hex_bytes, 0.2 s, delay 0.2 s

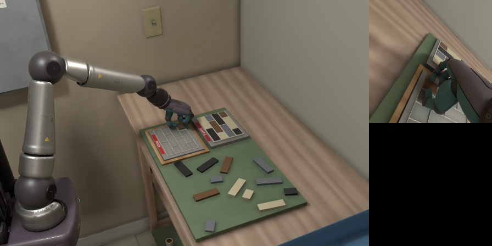R -79 935 1370, 1 100 -2, 94 0 35, 11, tips 17 29 107, 17 64 108, 6 45 63, -10 43 56, -22 42 51. Base. Camera 969, -4 56 83, 100 7 0

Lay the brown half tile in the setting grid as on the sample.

7F78027D3800800800D8C7FA7C680C7F484D80D800800800800800800800800800800800800
